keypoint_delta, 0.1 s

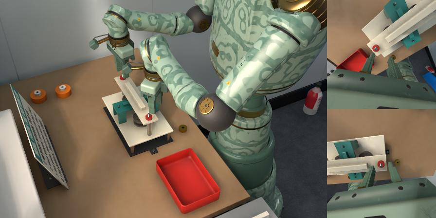R -142 897 1126, 1 100 0, -54 0 84, 38. L -24 884 940, -1 100 1, 40 0 92, 38. Base. Camera 1059, 0 69 72, 100 0 0

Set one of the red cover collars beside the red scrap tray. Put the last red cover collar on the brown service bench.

R499518498500501499501501500 L479518488501500500500501500 B500500500
